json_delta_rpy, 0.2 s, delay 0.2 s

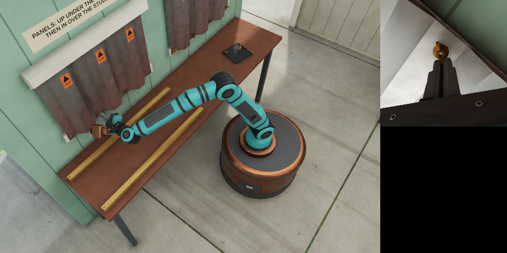R 984 -256 962, 47 -88 0, 54 29 -79, 3. Base. Camera 905 884 2289, -21 -54 -82, -92 40 -3

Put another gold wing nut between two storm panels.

{"arm": {"position": {"x": 2.2, "y": -3.9, "z": -0.6}, "grip": 0.00}}
